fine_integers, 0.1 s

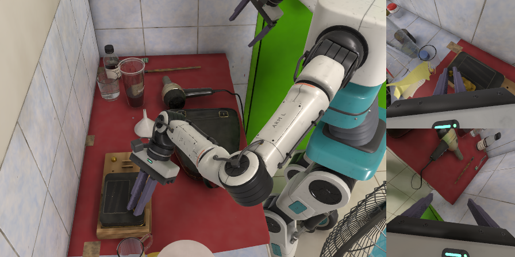R 458 -191 224, 50 4 -86, 84 -26 48, 112. L 367 565 93, 9 57 -82, 99 -16 0, 16. Base. Camera -67 960 982, 38 -59 -72, -84 -55 1
45816,-19122,22371,21985,17114,6305,11186,36702,56498,9271,-20301,-17333,-6362,1579,0,0,0

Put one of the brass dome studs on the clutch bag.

45815,-19123,22371,21985,17114,6304,11186,36704,56858,8970,-20297,-17341,-6379,0,-4,5,0
